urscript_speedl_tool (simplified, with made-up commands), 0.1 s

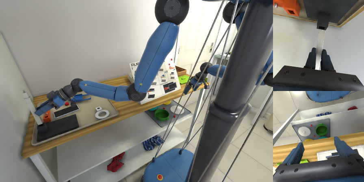R 411 496 861, -18 94 30, -86 0 -51, 94. L -491 397 502, -79 41 -46, 51 0 -86, 19. Base. Camera 538, -1 50 87, 100 1 0

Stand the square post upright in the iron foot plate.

right: speedl(in_tool([0.000, 0.000, 0.000, 0.00, 0.00, 0.00]), a=5)
right: rq_move(0)
left: speedl(in_tool([0.037, 0.000, 0.031, 0.00, 0.00, 0.00]), a=5)
left: rq_move(254)
set_base([0.000, 0.000, 0.00])
